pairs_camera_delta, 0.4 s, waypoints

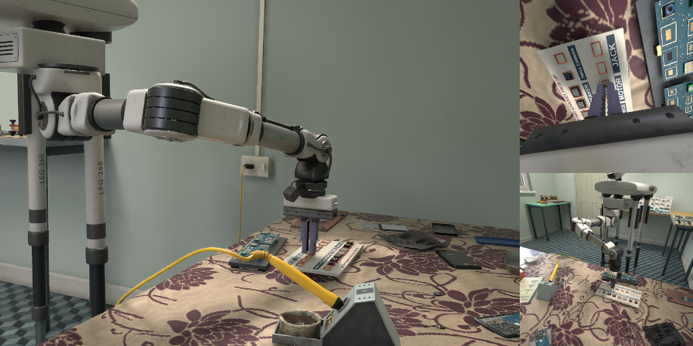R 110 168 1108, -2 99 12, -92 -7 37, 6. Base. Camera 332, 4 -99 -12

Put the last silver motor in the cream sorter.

position x=-1 y=+7 z=+1 grip=-6 | base forward=+0 left=+0 turn_left=+0.0
